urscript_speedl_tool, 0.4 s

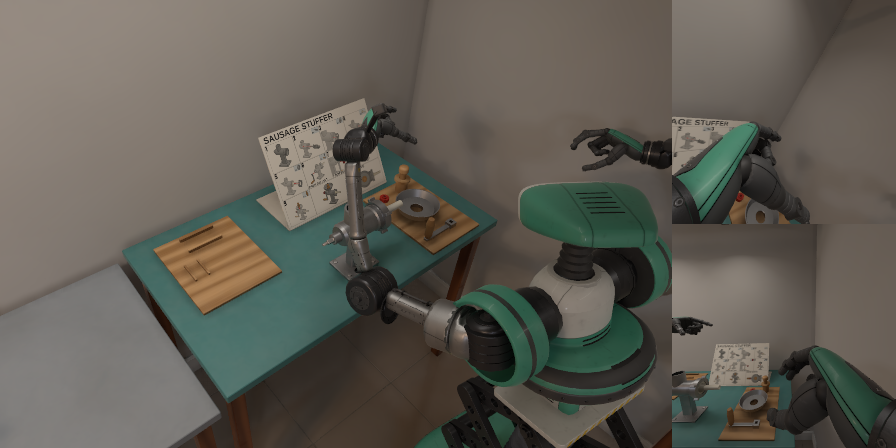R 670 711 1086, -79 61 3, -32 -45 84, 50, tips 15 14 125, 24 79 125, 6 79 125, -10 40 66, -22 39 60. L 192 639 1087, 85 34 40, 36 18 -91, 72, tips 15 12 123, 15 -105 124, 6 -44 78, -10 -39 70, -21 -39 64. Base. Camera 1070, 3 67 74, 100 -4 0

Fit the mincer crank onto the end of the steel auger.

speedl(in_tool([0.000, 0.000, 0.000, 0.00, 0.00, 0.00]), a=5) # right
rq_move(122) # right
set_thumb([0.000, 0.000, 0.000]) # right
set_index([0.000, 0.000, 0.000]) # right
set_middle([0.000, 0.000, 0.000]) # right
set_ring([0.000, 0.000, 0.000]) # right
set_little([0.000, 0.000, 0.000]) # right
speedl(in_tool([0.002, 0.024, 0.015, 0.01, -0.13, -0.04]), a=5) # left
rq_move(99) # left
set_thumb([0.000, -0.022, 0.004]) # left
set_index([-0.001, 0.038, 0.003]) # left
set_middle([0.000, 0.000, -0.005]) # left
set_ring([0.000, -0.002, -0.010]) # left
set_little([-0.001, 0.000, -0.009]) # left
set_base([0.000, 0.000, 0.000])
